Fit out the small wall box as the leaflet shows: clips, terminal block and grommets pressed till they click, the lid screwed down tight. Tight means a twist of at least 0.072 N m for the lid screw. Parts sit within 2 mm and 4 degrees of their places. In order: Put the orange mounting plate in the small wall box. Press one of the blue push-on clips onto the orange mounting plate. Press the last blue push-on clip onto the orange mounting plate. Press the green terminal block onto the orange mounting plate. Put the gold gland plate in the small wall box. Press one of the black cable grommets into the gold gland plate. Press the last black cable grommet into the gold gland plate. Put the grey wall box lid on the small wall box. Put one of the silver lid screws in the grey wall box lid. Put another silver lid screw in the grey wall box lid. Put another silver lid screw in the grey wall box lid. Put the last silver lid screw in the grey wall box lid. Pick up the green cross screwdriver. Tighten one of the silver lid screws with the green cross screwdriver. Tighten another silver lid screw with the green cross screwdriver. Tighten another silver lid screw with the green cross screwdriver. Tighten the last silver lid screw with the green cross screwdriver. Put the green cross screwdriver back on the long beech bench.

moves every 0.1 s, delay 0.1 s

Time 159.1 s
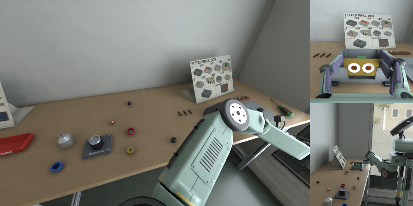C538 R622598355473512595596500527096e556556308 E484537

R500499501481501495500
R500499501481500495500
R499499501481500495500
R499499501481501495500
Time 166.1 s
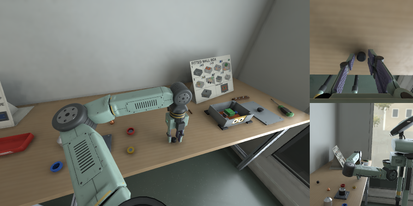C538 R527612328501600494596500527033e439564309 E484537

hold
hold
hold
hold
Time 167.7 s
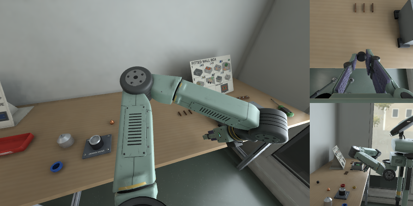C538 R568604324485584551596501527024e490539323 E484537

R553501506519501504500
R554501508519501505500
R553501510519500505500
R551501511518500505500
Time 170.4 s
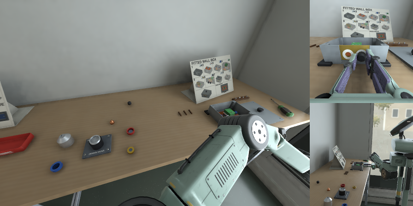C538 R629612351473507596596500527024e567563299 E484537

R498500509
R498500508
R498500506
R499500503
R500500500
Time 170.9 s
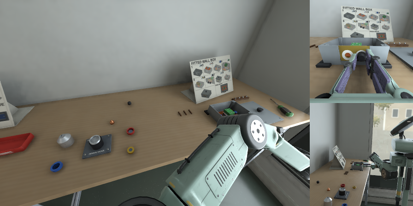C537 R628612352473507596596500527024e566563300 E484537

hold
R499500500
hold
hold
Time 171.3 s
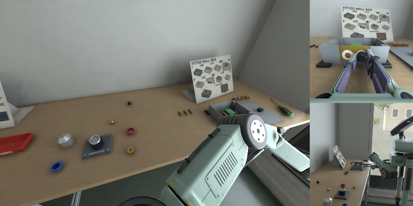C538 R628612352473507596596500527024e566563300 E484537

hold
R500500500500500500515
R500500500500500500510
hold
hold
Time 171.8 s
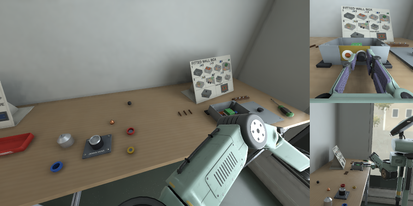C538 R628612352473507596596500527031e566563300 E484537

R501495495499500500500
R504486487497500499500
R504473484494500498500
R503460487491500498500
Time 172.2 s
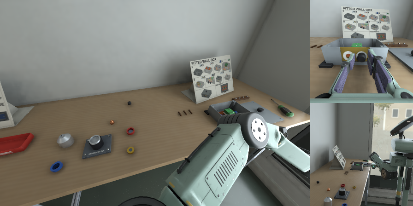C538 R629609349473509596596500527034e566560299 E484537

R492454494488500497500
R477460501485500496500
R463473509485499496500e455460520
R454488514487499496500e451467521
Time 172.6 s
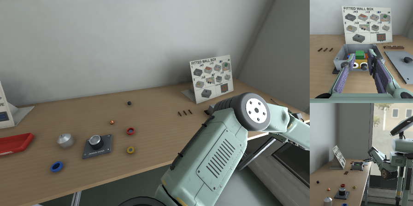C537 R625592346474527593596500527034e557545303 E484537

R449499517488499497500e445480527
R448504518488499497500e443492529
R449505519489499497500e442501528
R448505519489499497500e441504525
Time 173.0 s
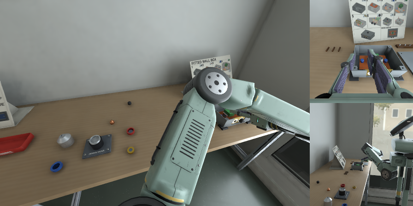C538 R605589352476544586596500527034e534535313 E484537

R449505519489499497500e440510523
R448505519488499497500e438513519
R448505519488500497500e439509511
R449504519489500498500e441504503
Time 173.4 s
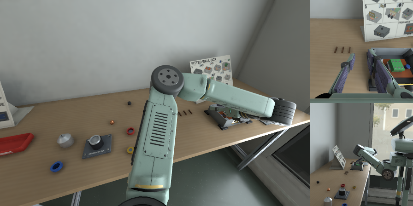C538 R583591360478559578596500527034e507538323 E484537

R449504518489499498500
R450505517489499497500
R450504518489500497500e445521498
R450504518489500497500e449526497
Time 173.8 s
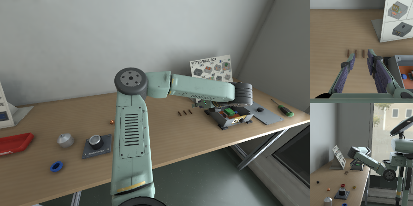C538 R560592368481572566596500527034e482540323 E484537

R450504518489499497500e453518491
R450503517490499498500e457512487
R450503517490500498500
R448504518489500497500
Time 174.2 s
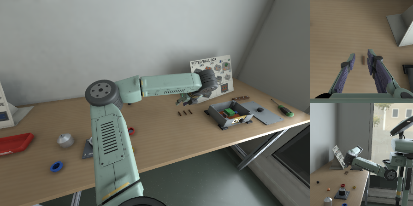C537 R539594376485583554596500527034e461549319 E484537

R450504518489500497500
R450504517489500497500e475506485
R451503517490500497500e480502486
R450503517490500497500e483506489
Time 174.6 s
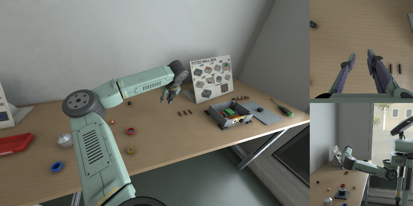C538 R516596383489591539596500527034e447553312 E484537

R450503517489500498500
R449504518489499498500
R451503517490499497500
R450503517490500497500
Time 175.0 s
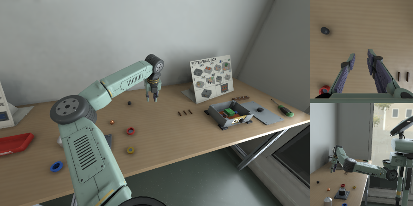C538 R495597391493597523596501527034e442556309 E484537

R450504517489500498500
R450504517489500498500
R452504517490500498500
R453505517490500498500
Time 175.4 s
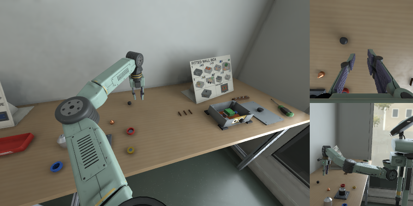C538 R473598398498600507596500527034e443558311 E484537

R462509513491500498500
R480514507494500499500
R492514503497500501500
hold
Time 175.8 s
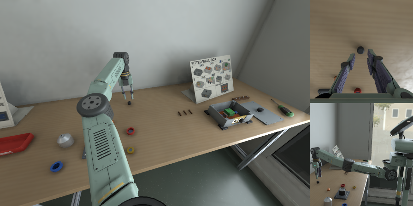C538 R457602403503600493596499527034e453560319 E484537

hold
R500500500
hold
hold
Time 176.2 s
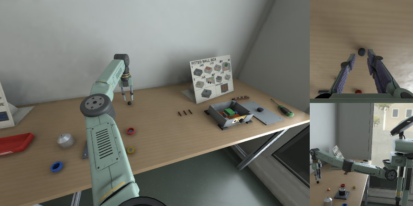C538 R457604404501600493596501527034e454561319 E484537

hold
hold
R501509500500499499510
R502518501
R501520501
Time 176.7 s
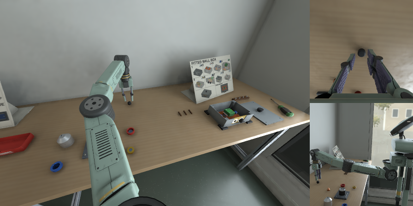C537 R457607404502600493596500528034e453562319 E484537

R501515500
R501508500
R500502500
hold
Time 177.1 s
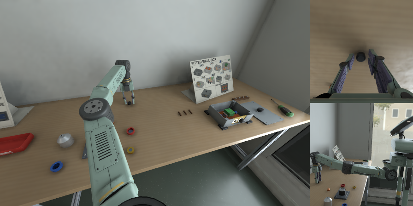C538 R457612404502600493596500527043e452565319 E484537

hold
R500500500
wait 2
R500500500500500500460
R500500500500500500460
R500500500500500500460
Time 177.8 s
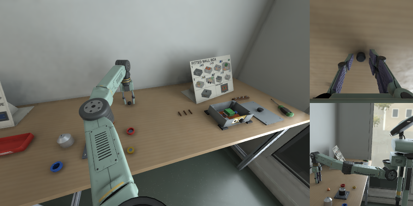C538 R457612404502600493596500528042e452565319 E484537

R500500500500500500463
hold
hold
hold
